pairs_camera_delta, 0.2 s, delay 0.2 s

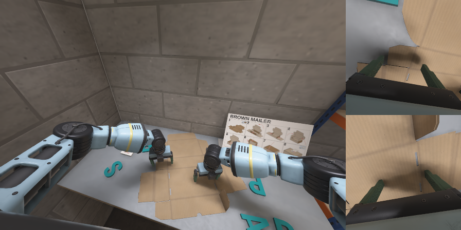R 180 345 628, 0 81 58, 99 -6 9, 109. L -61 282 681, 8 81 58, 99 -12 3, 100. Base. Camera 660, 0 -81 -58

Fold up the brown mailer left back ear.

R: position x=+0 y=+11 z=+7 rotation rx=-0.1 ry=-0.2 rz=+0.1 grip=-1 | L: position x=+2 y=+12 z=+15 rotation rx=+0.0 ry=+0.3 rz=-0.4
